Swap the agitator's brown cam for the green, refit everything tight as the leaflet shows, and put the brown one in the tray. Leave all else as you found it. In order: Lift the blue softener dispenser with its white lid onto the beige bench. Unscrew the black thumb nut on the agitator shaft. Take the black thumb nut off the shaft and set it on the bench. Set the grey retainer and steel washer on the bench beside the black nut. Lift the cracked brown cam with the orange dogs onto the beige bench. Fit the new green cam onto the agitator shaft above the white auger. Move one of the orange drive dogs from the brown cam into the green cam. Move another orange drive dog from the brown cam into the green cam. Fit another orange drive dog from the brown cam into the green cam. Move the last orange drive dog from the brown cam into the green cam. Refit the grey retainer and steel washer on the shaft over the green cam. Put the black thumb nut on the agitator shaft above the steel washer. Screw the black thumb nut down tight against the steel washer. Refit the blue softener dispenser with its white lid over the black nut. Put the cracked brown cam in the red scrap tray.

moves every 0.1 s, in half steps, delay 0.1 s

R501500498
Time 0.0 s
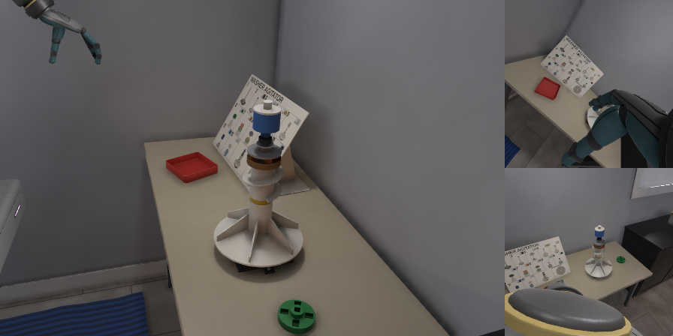C528 R400561492500600500596500526080t513490603i518589604m503590605e346515409

hold
Re513494494
R504498499
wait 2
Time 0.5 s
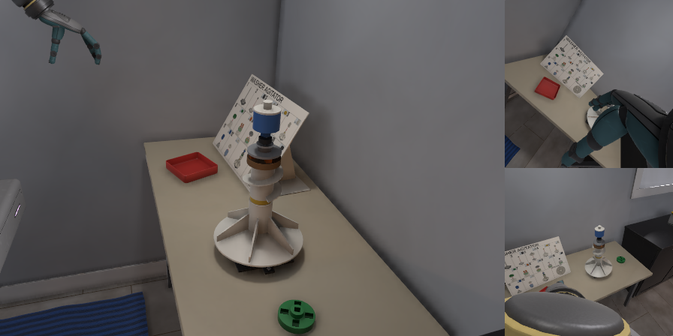C528 R399561492500600500596500526080t513490603i518589604m503590605e347514409

hold
B502500500
B509499501
B522498503
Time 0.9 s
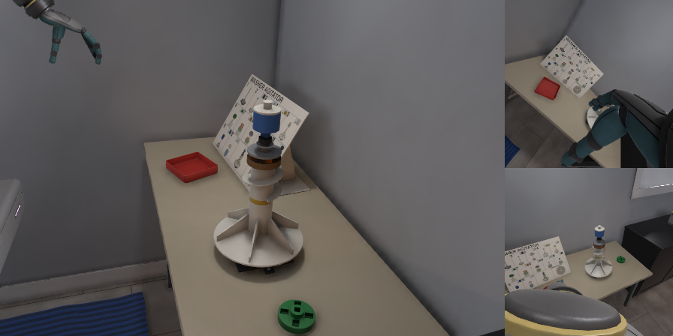C528 R400561492500600500596500526080t513490603i518589604m503590605e347514409

B537496506
B549495507
B558494508
B562494509
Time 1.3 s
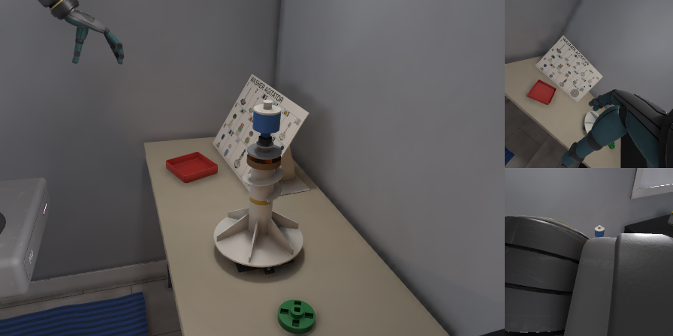C528 R415561496500600500596500528080t513490603i518589604m503590605e361514411

B562494509
B559495508
B552495507
B542496506
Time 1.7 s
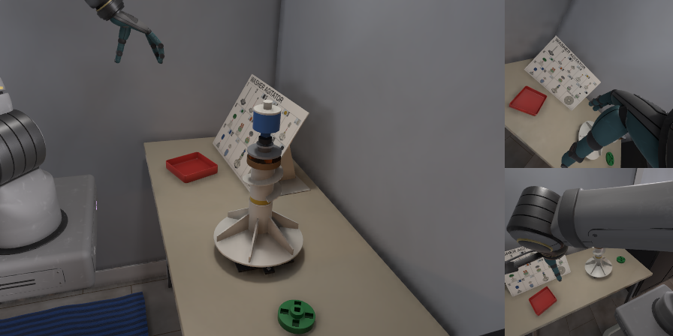C528 R437561502500600500595500530080t513490603i518589604m503590605e385514416

B529497504
B515499502
hold
hold
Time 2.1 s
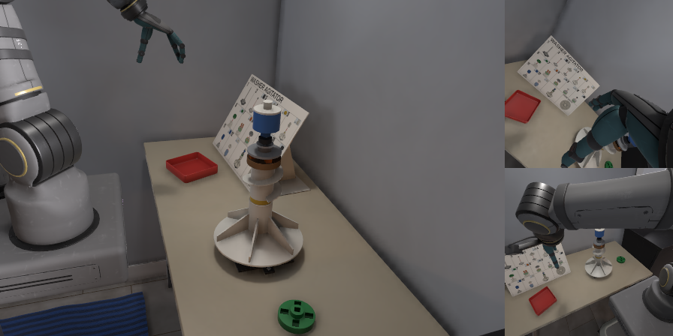C528 R447561505500600500595500531080t513490603i518589604m503590605e398514419

hold
hold
hold
R502506499e500506500
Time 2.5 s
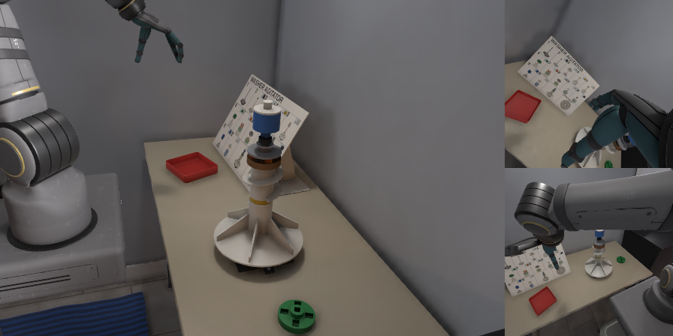C528 R446561504500600500595500531080t513490603i518589604m503590605e398514419

R501520498e500522500
R501538498e500540500
R503548497e500552500
R504548499e500550500
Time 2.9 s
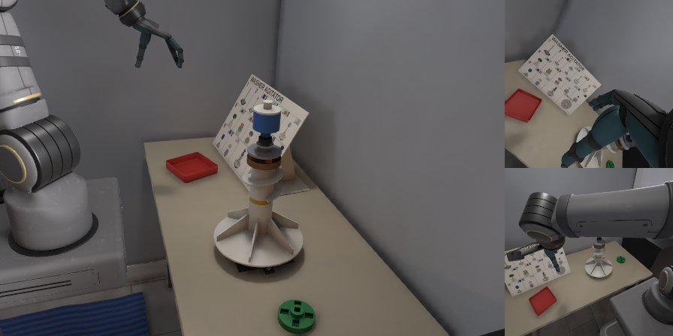C528 R446565504500600500595500531080t513490603i518589604m503590605e398517419

R504536499e500538500
hold
hold
hold
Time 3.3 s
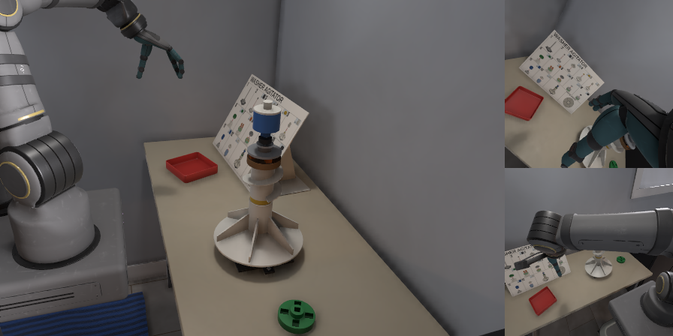C528 R446571504500600500595500531080t513490603i518589604m503590605e398524419

hold
R503498497
R513490494502500499500
R526478488504502499500
R544464480508504498500e509494483
R560452471510504497500e512492478
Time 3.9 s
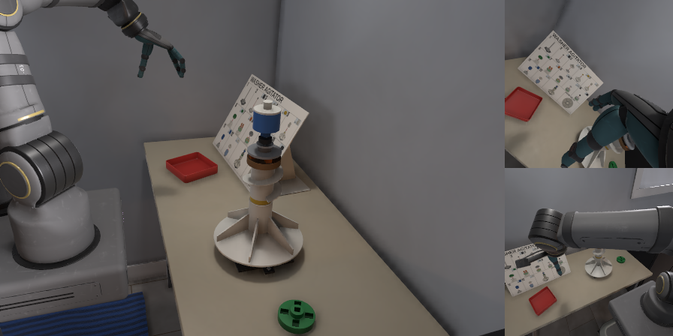C528 R448570504501600501595499531080t513490603i518589604m503590605e399524418

R576444460511506495500
R591442449511508495500
R604444437511510496500e529486466
R615452425510512499500e535486464
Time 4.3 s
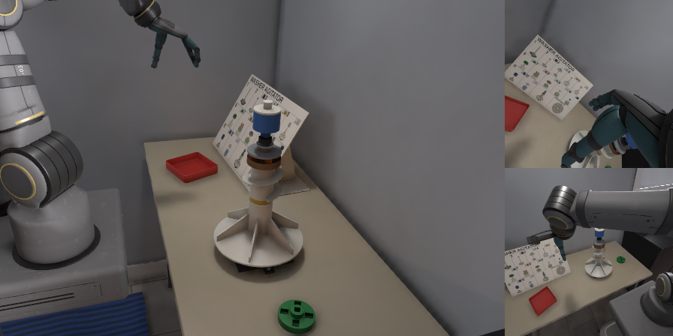C528 R459561498503600507596495528080t513490603i518589604m503590605e401522414

R623464416508512500500e541486464
R629480408504514501500e543490470
R629498402501514502500e544492474
R626512399497514503500e545494478
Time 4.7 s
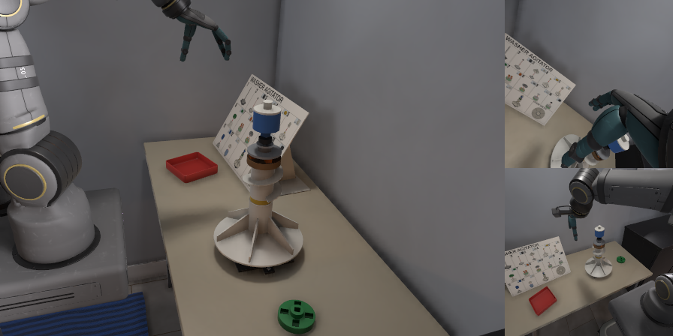C528 R476554487504599512597494522080t513490603i518589604m503590605e408520408

R616526400493514504500e545496482
R604534403490514503500e543496489
R591540409489514504500e537498493
R577540416489512504500e532500496
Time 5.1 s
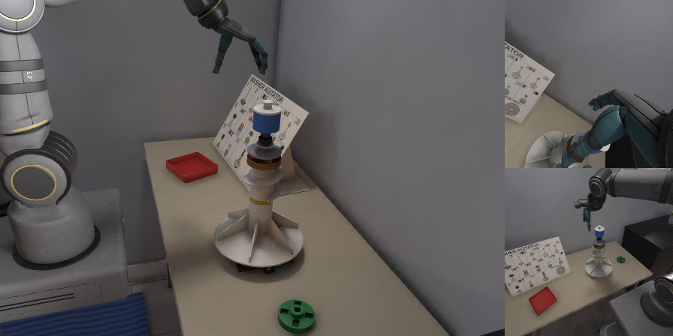C528 R499557469502600509599496513080t513490603i518589604m503590605e416519405

R564538428489510504500e529502498
R549532441490508503500
R535524456492506502500
R521514473
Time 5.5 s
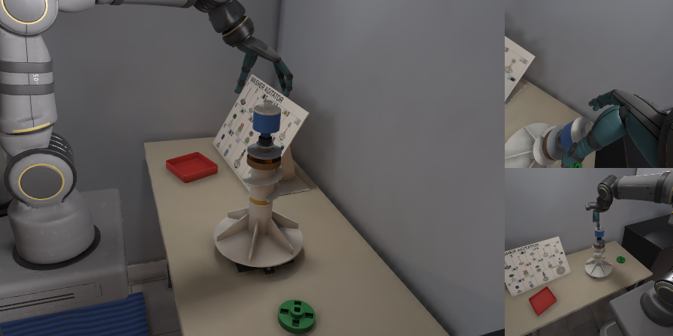C528 R510563457501600503600499508080t513490603i518589604m503590605e421519404

hold
R505502494
hold
hold
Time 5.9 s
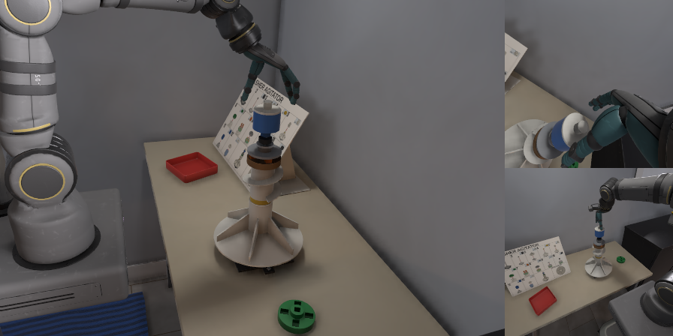C528 R513566453500600500600500506080t513490603i518589604m503590605e422519404

hold
R501514498t500503501i500497501m500497500
R501530496498500501500t500505501i500495501m500495500
R503544495m500495500
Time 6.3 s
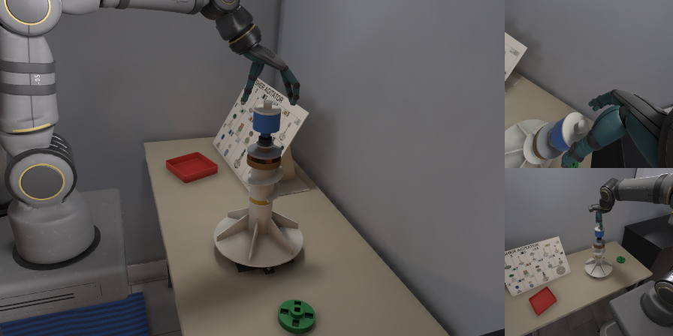C528 R513567452500600500600500506080t513491604i518587605m503588605e422519404

R501548496t500505500i500495500m500495500
R501544498t500504500i500496500m500495500
R501538498t500510501i500494501m500497500
R502526499t500502500i500498500m500498500
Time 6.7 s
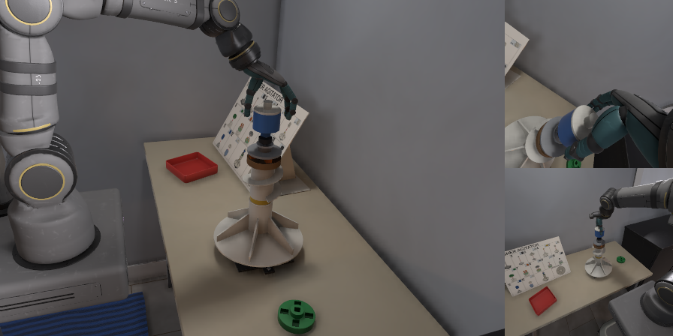C528 R513575452500600499600500506071t513497604i518581605m503582605e422519404

Rt500504500i500496500m500495500
Rt500503499
Rt500504500i500497500m500495500
Rt500505500i500496500m500495500
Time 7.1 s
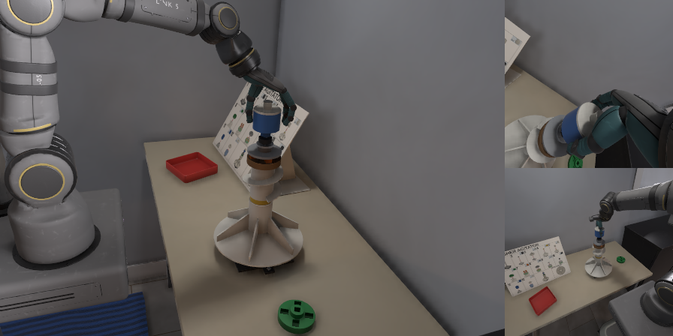C528 R513577452500600499600500506061t513503604i518576606m504577605e423519405

Rt500505500m500495500
Rt499500500i500497500m500495500
Rt500499500i500496500m500495500
Rm500495500
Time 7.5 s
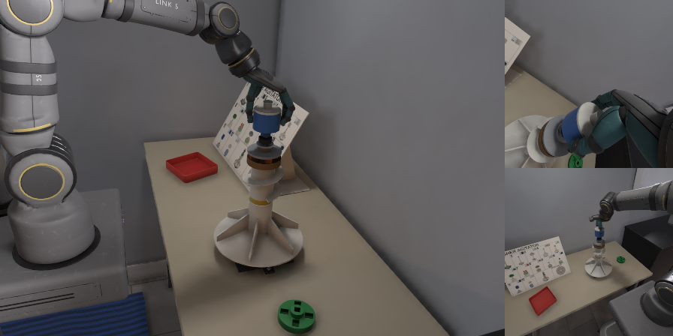C528 R513577452500600499600500506055t513504604i518573606m504571605e422519405

Ri500496500m499500500
Rt501518499i500491499m500495499
Rt502536493i500480497m500489498
Rt504548485i499471493m501484496
hold
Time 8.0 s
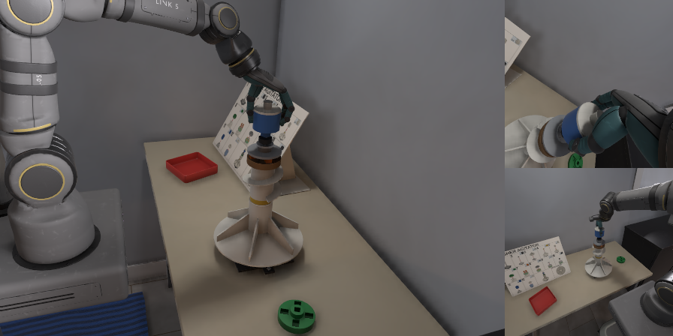C528 R513577452500600499600500506050t513507604i518570605m503569605e423519405

R502496499t504547483i499468491m501482495
R502490499
R502484499
R502478499
R502470499
R501472498
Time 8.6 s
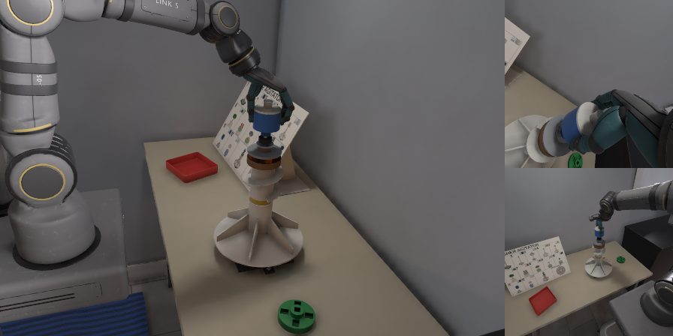C528 R513577452500600499600500506049t513507605i518570605m503569605e422519404

R502474499
R502472499
hold
hold
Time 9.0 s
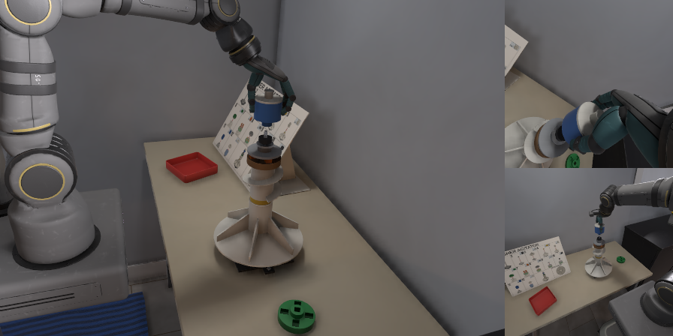C528 R513571452500600499600500506049t512508604i518570605m504569605e422519404

hold
R501498498
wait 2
R511502530t504541488i499473494m500484497
R521510562t504534492i499478496m500487498
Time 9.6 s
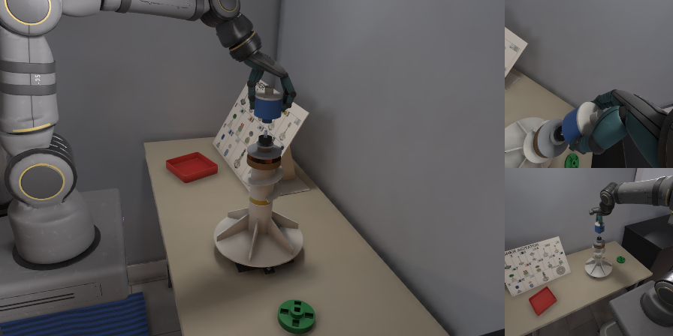C528 R513569452500600499600500506049t512508604i518570605m504569605e422519404

R531530593t503530494i498480497m500488498
R533554601502500499500t503526495i498482497m501489497
R530584591t501524496i499484498m501490498
R525608576t501523497i500485498
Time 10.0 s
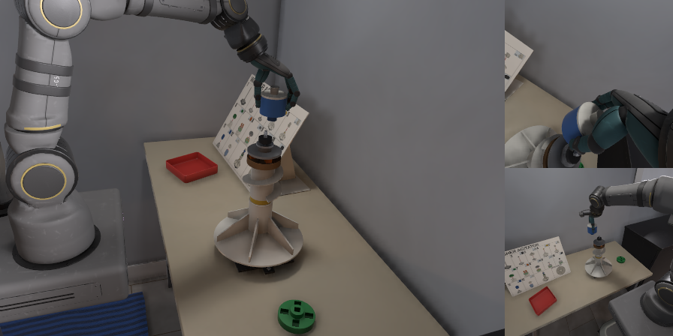C528 R516572462500600499600501506050t513507605i518570605m503569606e431521410

R520624559t500522497m501491498
R515630550t500521497i499486498m500492498
R514632544t500521498i499487499
R513634542i499488499
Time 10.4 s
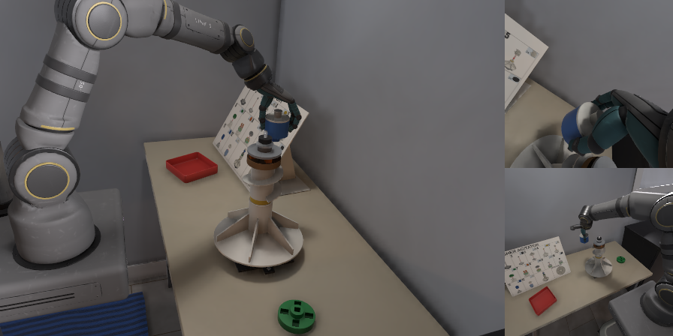C528 R521593476500600500600500506050t513506604i518570605m504569605e441526419

R513634542t500520498m501493499
R514634540
R515634541
R515632541
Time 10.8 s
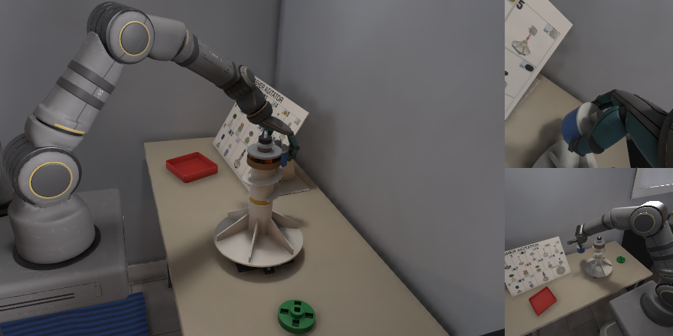C528 R523613483500600500600500506051t513506604i517570605m503569605e449534429

R512628540
R513620536
R511600530
R509582522
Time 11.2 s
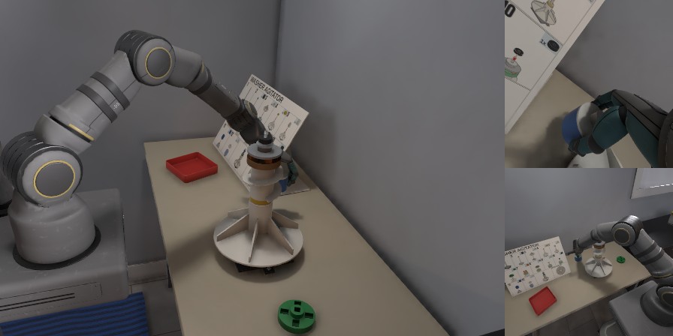C528 R525639491500600500600500506051t512506604i518570605m504569605e455547440

R506568513
R502558506
R501540502
R502522499
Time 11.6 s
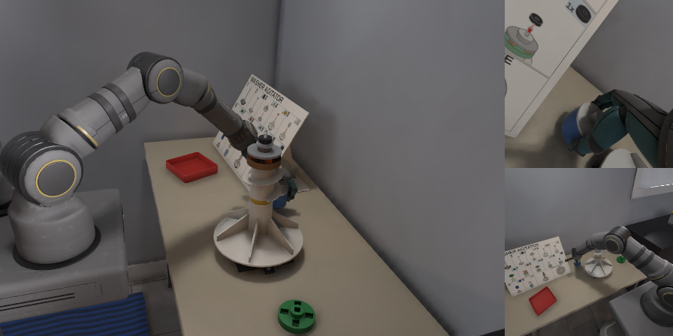C528 R526652494500600500600500506051t512506604i518570605m504569605e457557445

hold
hold
R499498498
hold
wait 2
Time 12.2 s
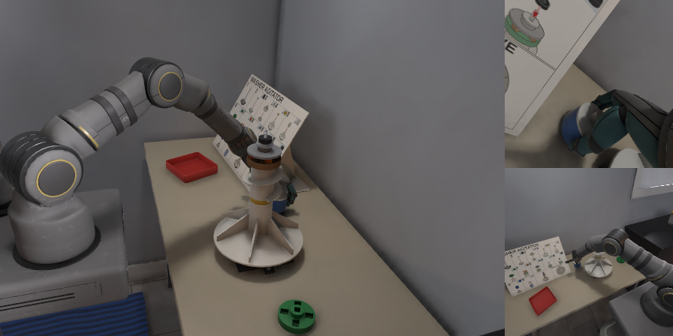C528 R526655494500600500600500506051t512506604i518570605m504569605e457559446

hold
hold
R501498498
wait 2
R499496498t500510500i500494500m500496500
Rt501500500i500499500m500499500
Rt500499500i500501500m500501500
Rt500499500i500502500m500502500
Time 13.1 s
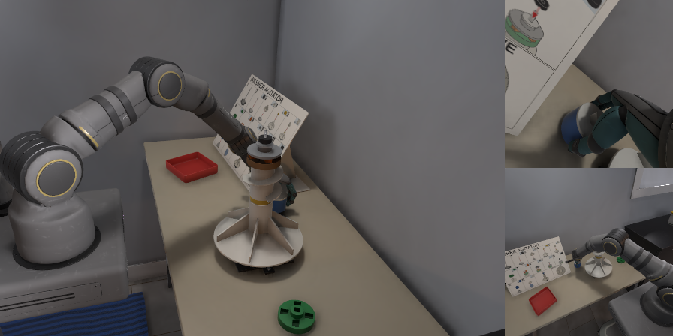C528 R526655494500600500600500506053t513504604i518570606m503569606e457559446

Rt500499500i500502500m500503500
R501494498t500498500i500503500m500503500
R501472498t500493500i500508500m500509500
R501446498t500490500i500512500m500513500
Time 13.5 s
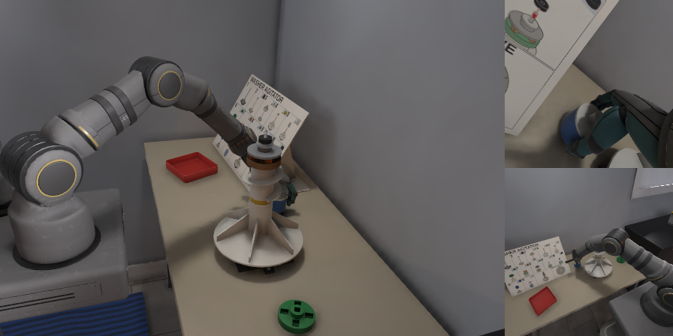C528 R526654494500600500600500506058t513502604i518574606m503573606e457558446

R500422500t500493500
R499410498
R499406496
R499406490500504500500t500503500i500498500m500498500
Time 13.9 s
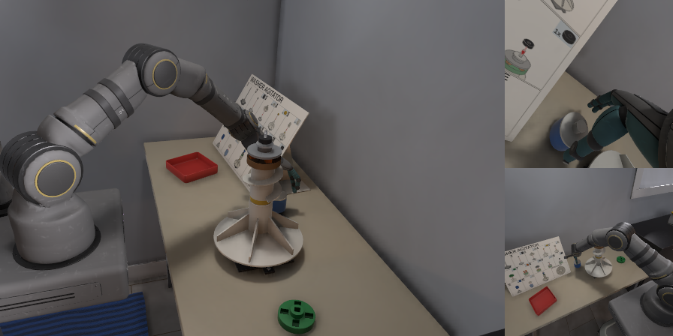C528 R526642494500600500600500506078t513494604i518585606m503585606e456552443

R495402476500520500500t500509500i500492500m500492500
R489398464500540500500t500512500i500489500m500489500
R485392450500560500500t500511500i500490500m500489500
R482388443498574501500t500511500i500490500m500489500
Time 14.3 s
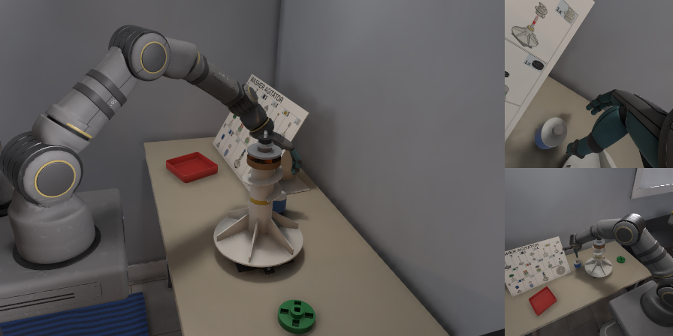C528 R526627491500600501600500496063t513502605i518577606m503578606e452543438

R481386437498580501500t500502500i500500499m500499500
R482384434498584501500t500508499i500496499m500498499
R480384435500584500500t500503500m500496500
R482384434500584500500i500497500m500497500
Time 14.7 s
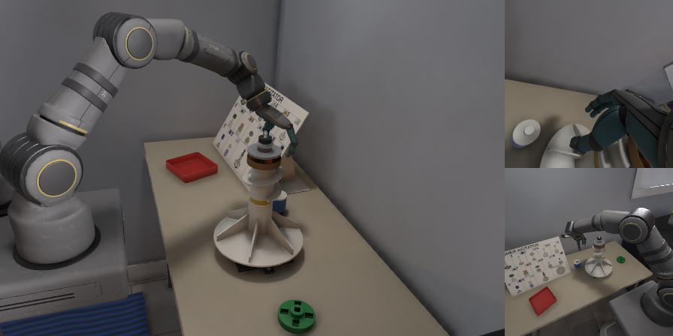C528 R522606480501600500586500448045t513512604i518570605m503570605e447537436

R481382437501582502500t501510499i500492500m500494499
R480384435499582502500t500501500i500498501m500499500
R481386437499582502500t500508499i500494500m500496500
R483396436498580501500t500495500i500502500m500501500
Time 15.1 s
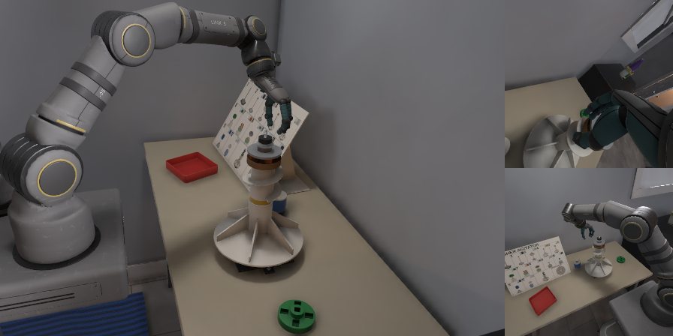C528 R519586469500600501552500414035t513517604i518564606m503566605e447536435

R481424433498572501500t500496500
R480460429498562501500m500501500
R481500433498552501500
R484530440500542500500
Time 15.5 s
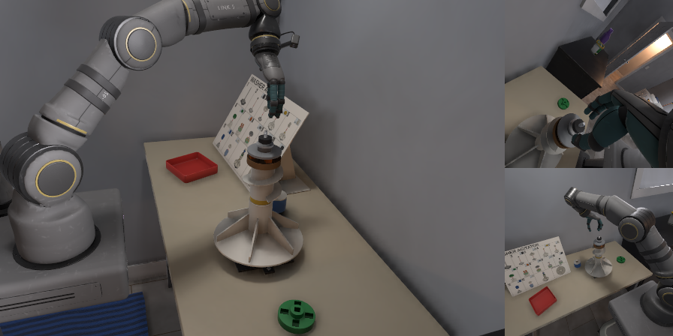C528 R515574458500600500513500401039t513514604i518566605m503566605e450538434

R490548459500528500500
R493556477e499488484
R497558490
R499554496t500503500i500497500m500497500
